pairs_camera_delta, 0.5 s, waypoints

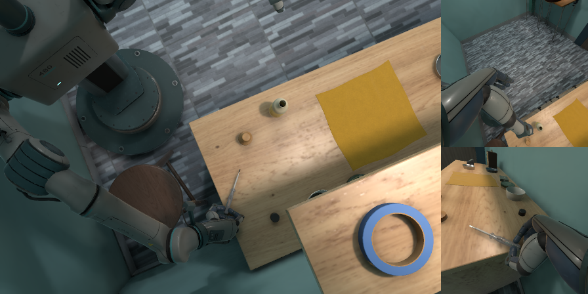R 20 172 988, 12 -37 92, 96 27 -2, 0, tips 18 33 104, 19 55 103, 7 34 79, -8 30 71, -18 31 64. L 68 -261 543, 45 26 86, 28 87 -40, 93, tips 15 10 122, 21 -103 119, 4 -105 123, -13 -106 119, -28 -102 98. Camera 1001, 0 -7 -100

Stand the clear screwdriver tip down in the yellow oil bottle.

R: position x=+24 y=-57 z=-133 rotation rx=-22.7 ry=+13.3 rz=-22.0 thumb thumb_x=+0 thumb_y=+2 thumb_z=-2 index index_x=+0 index_y=-3 index_z=-2 middle middle_x=+0 middle_y=+0 middle_z=+0 ring ring_x=+0 ring_y=+0 ring_z=-1 little little_x=+1 little_y=+0 little_z=+1 | L: position x=+0 y=+0 z=+0
